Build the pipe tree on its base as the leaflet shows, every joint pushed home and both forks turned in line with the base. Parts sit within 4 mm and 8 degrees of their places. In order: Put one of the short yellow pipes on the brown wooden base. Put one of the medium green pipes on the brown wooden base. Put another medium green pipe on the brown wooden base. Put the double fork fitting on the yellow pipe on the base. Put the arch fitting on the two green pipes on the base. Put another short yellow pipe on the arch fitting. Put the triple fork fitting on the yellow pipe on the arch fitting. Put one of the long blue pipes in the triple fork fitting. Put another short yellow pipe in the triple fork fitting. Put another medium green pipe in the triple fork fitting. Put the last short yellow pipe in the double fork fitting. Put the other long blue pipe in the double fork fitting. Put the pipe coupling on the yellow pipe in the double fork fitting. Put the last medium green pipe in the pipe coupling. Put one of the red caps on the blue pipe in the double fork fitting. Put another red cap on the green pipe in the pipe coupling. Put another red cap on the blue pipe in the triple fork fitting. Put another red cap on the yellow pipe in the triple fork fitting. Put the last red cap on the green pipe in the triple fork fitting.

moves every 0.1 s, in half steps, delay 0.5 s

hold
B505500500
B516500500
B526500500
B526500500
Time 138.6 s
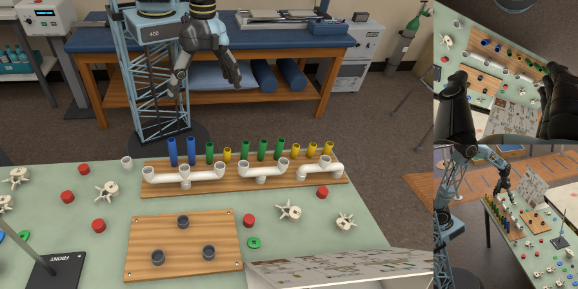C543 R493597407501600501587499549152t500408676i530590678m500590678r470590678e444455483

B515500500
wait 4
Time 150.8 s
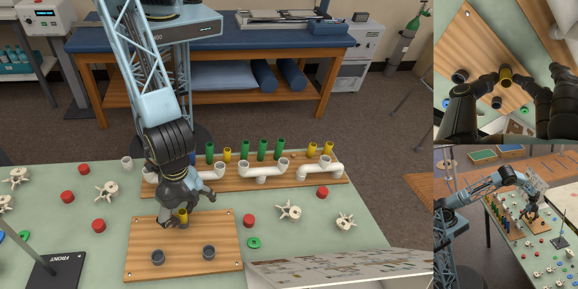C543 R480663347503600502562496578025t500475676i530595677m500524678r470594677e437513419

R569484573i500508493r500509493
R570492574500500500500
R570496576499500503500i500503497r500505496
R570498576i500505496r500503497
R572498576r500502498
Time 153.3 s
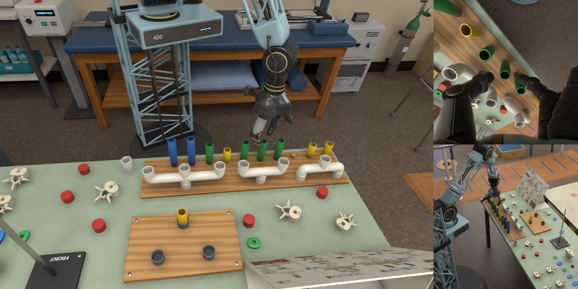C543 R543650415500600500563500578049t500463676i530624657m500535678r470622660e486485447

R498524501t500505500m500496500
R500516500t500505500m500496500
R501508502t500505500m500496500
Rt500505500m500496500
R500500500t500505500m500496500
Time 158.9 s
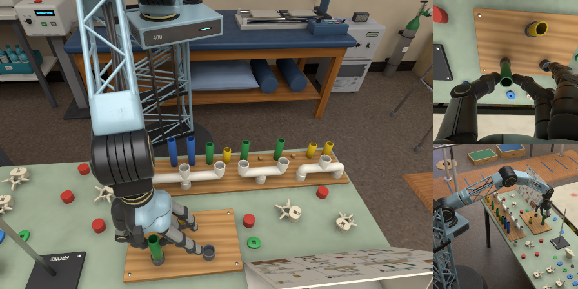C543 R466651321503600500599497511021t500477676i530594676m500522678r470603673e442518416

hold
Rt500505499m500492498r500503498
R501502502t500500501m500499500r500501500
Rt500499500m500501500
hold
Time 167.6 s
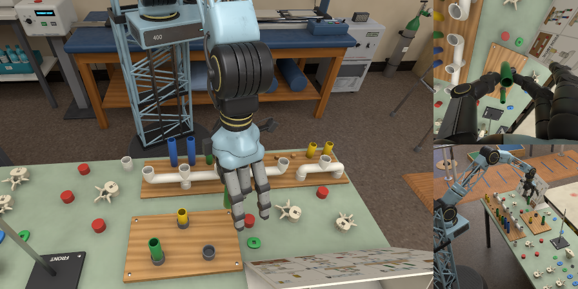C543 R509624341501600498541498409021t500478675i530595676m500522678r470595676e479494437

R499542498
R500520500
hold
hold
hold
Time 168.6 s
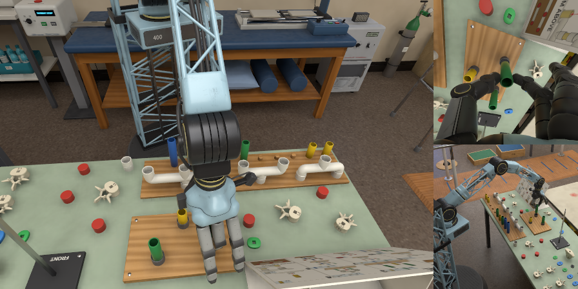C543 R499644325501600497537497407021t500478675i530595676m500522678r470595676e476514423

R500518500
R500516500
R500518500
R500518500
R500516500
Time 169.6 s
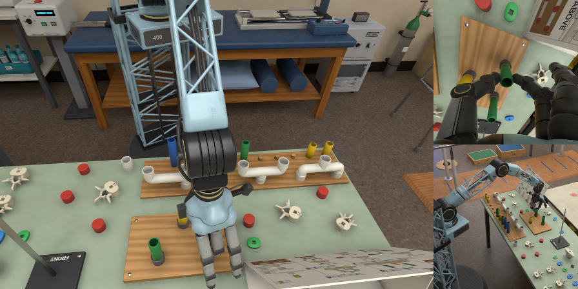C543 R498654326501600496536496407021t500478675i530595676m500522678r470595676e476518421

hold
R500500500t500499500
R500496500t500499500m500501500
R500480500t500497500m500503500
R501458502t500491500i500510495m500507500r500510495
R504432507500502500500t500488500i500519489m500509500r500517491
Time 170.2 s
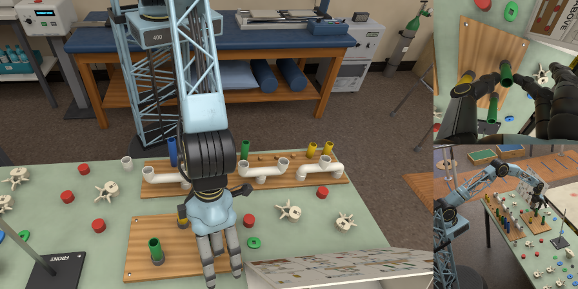C543 R499655326501600496536496407024t500477675i530595676m500524678r470595676e476519421

R510416518500506500500t500488500i500520488m500510500r500519489
R525420540502508499500i500519487m500506500r500516489
R541438563503508501500t500495500i500513491r500512491
R553468580503510501500i500508494m500501500r500510492
R557492589504510501500i500504497r500507494
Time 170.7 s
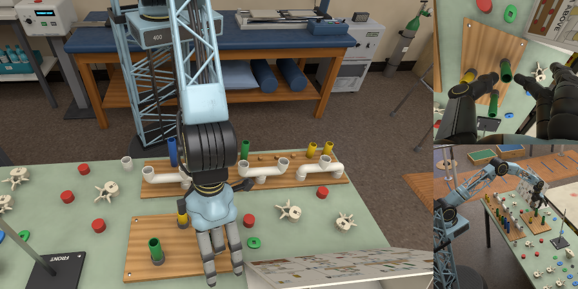C543 R499649326501600496536496407034t500472676i530599674m500529678r470599674e476516422

R558510591504512501500i500501499
R559520588503512501500i500503497
R559524588502512499500i500502498r500502498
R557528589504512499500i500503497r500503497
R557530587504510501500
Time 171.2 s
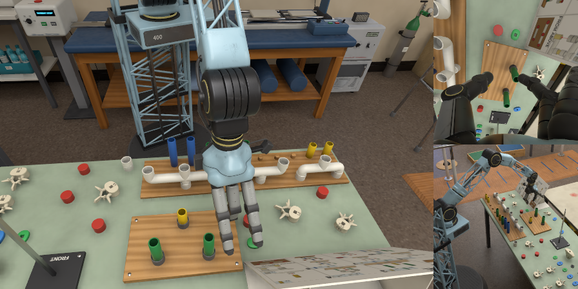C543 R508633342501600496529496404051t500462676i530623658m500536678r470622659e480498434

R557534587503510501500
R556538585502510499500
R553542582502508499500
R545548570502504499500
R537550557502502499500r500504496
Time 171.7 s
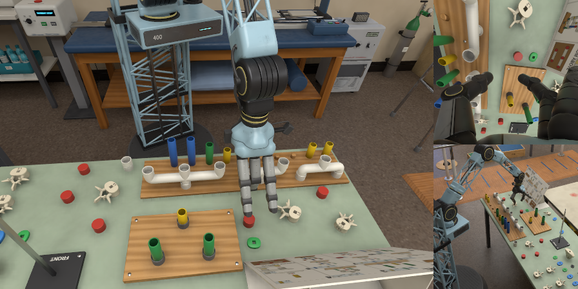C543 R524639366501600498517498402052t500461676i530622659m500536678r470622659e491491445

R522546535
R511536515
R504520505500500500500
hold
R500498500
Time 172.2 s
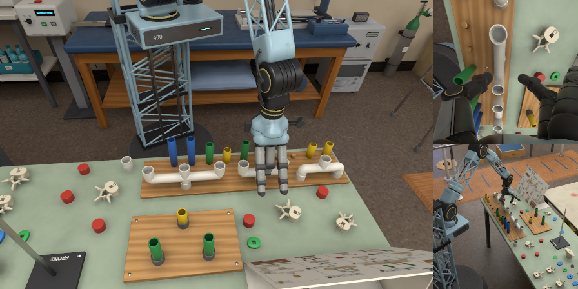C543 R538651387500600500510500401052t500461676i530622659m500536678r470622659e503491452

hold
R500502500t500501500i500502498m500498500r500503498
R499510498t500505500m500495500
R499520498500498500500
R499528498i500503497m500495500
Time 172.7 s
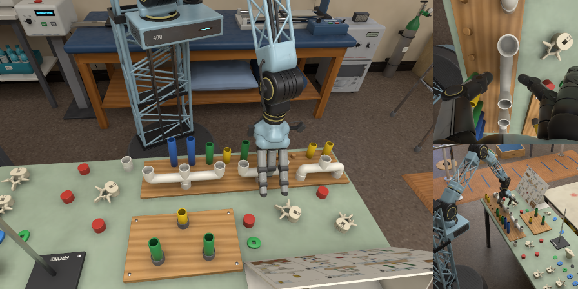C543 R540657391500600500510500401052t500461676i530622659m500536678r470622659e507495452

R500530500t500505500m500495500
R500526500t500505500m500495500
R499520498m500495500
R500510500t500504500m500495500
Rt500504500m500495500
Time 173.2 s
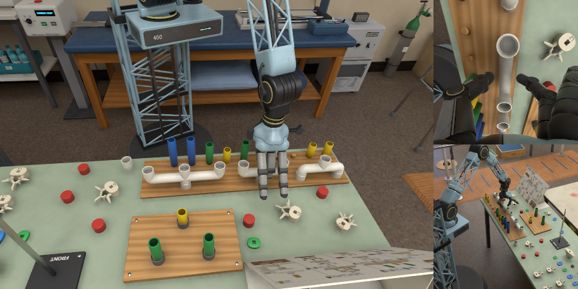C543 R540660390500600500511500401044t500465676i530621660m500532678r470624657e508496451

Rt500504500m500495500
Rt500504500m500495500
Rt500501500m500499500
Rt500505499i500502498m500491497r500498502
Rt500510496i500499501m500483493r500493506
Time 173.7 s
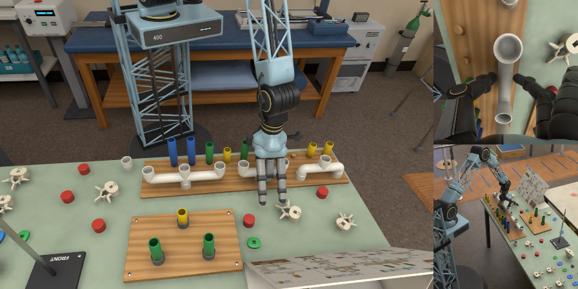C543 R540665390500600500511500401031t500471676i530621660m500525678r470625657e509501448

Rt500515495i500495504m500476490
R500496500i500493506m500478491r500492506
R500478500t500515495i500492506m500477491r500492506
R497456499i500493505r500492506
R490434495i500495503r500492505
R477422488r500492505
R452430473i500501499r500492505
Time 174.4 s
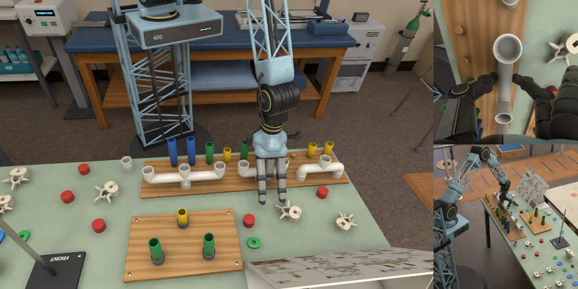C543 R540665390500600500511500401024t500474675i530619662m500521678r470620661e509500449

R427446462r500492505
R414464454r500492505
R412470452
R410478453
R409480451e457492482
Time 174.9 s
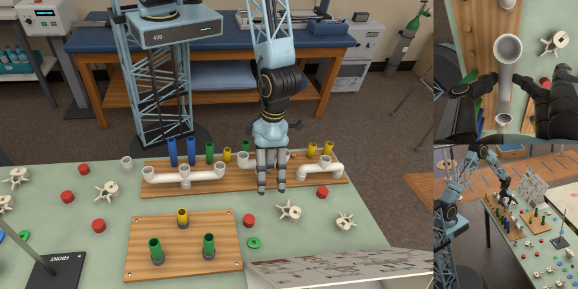C543 R538652389500600499511499401023t500474675i530605672m500521678r470608669e504491453

R409484451e457496482
R409486451499500503500e452498480
R407488450e448502476
R409490451e450504476
R417496457e457508476
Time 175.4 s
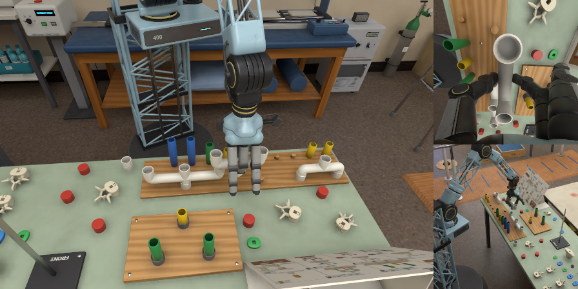C543 R516642377500600500511500401023t500474675i530603673m500521678r470598675e489485449

R428502464e464510478
R450508474498502501500e476512483
R472514484e487514485
R490512495e495510491
R497504499e501502497
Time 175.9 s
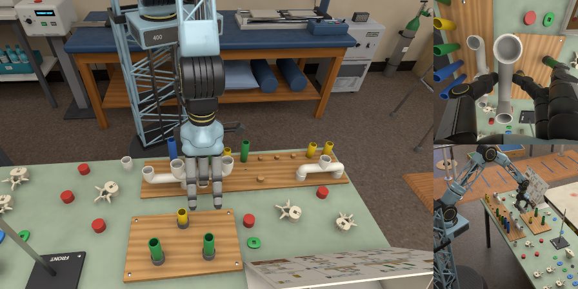C543 R491639363500600499511499401023t500474675i530603673m500521678r470598676e476485443

Re502500499
hold
R499500498
R501500489
R502502480
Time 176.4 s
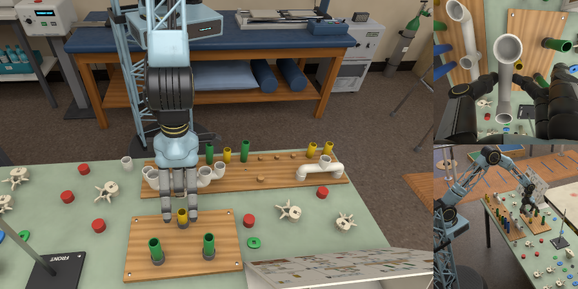C543 R479641357500600499510499401023t500474675i530603673m500521678r470598676e470488438

R504504472
R503504470
R503506470
R504508472497500499500
R502516480
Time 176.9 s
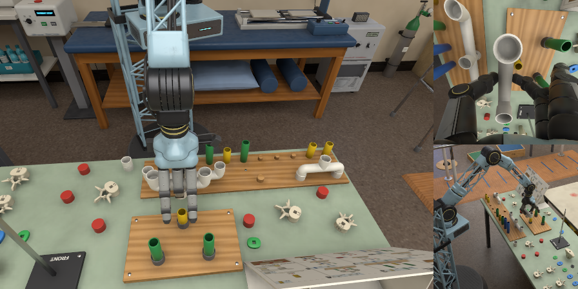C543 R479641356500600499510499401023t500474675i530603673m500521678r470598676e470489438

R501522489
R501522496
R500518500
R501516502
R500516500
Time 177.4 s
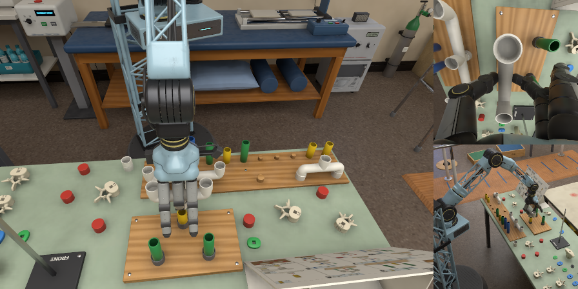C543 R480643348500600498510498401023t500474675i530603673m500521678r470598676e470494433

R500516500
R500516500
R500514500
R500514500
hold
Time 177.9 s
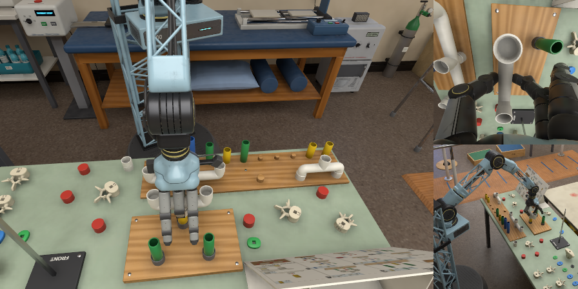C543 R480649347500600498510498401023t500474675i530603673m500521678r470598676e470498431

hold
hold
Rt500507498i500503498m500488496
R500502500t500500501i500501500m500499500
R500500500t500499500m500501500
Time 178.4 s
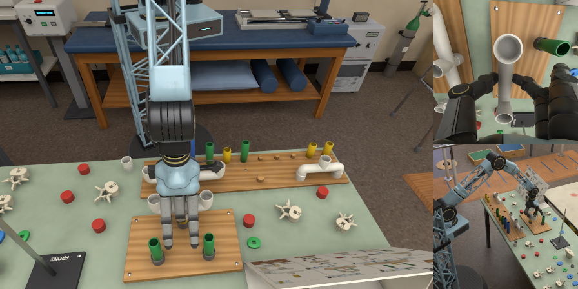C543 R480653347500600498510498401023t500475675i530603673m500521678r470598676e471501429

hold
Rt500499499m500500499
R501496502m500501500r500502499
R501482502t500495500i500503498m500506500r500505497
R500460500t500490500i500512492m500511500r500514491
R505436503t500487500i500516488m500513500r500515490
R514418506t500489500i500515489m500511500r500516489
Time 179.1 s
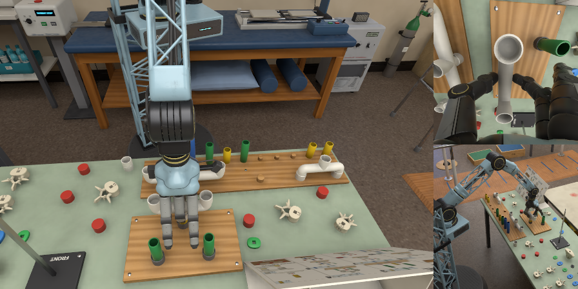C543 R480653347500600498510498401027t500473676i530603673m500523678r470598676e471501429

R537418518t500494500i500510492m500506500r500514490
R561430527503500501500i500509492r500510492
R580454533i500505496r500506495
R590476539i500503497r500502498
R593494542
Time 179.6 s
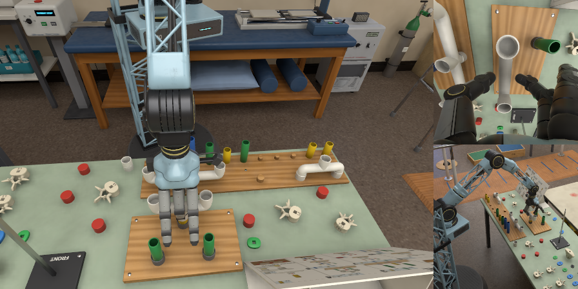C543 R480647347500600498510498401040t500467675i530610669m500530678r470606671e470495433

R595502541r500505496
R597510541
R597516541r500503497
R595518541501498497500
R595516541
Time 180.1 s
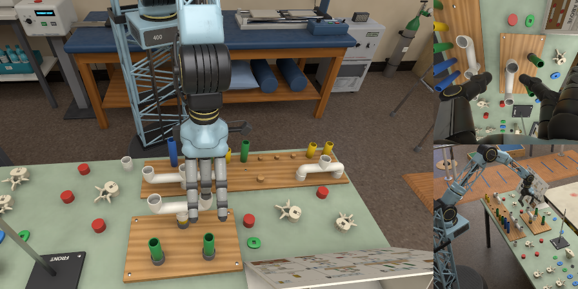C543 R497629355500600498510498401056t500459675i530623658m500538678r470621660e478486443

R592516540
R595518541
R595518541
R593516542
R592516540
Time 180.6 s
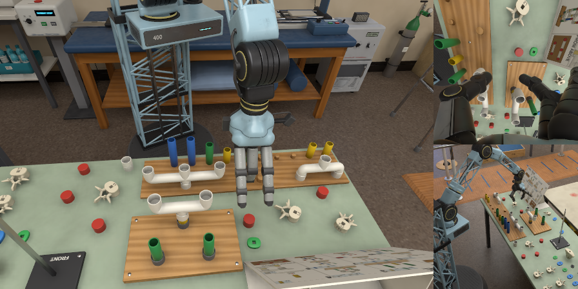C543 R523632366500600499511499401056t500459675i530624657m500538678r470625657e492486449

R594518539502500499500
R595518541
R593520542
R595520541
R592522540
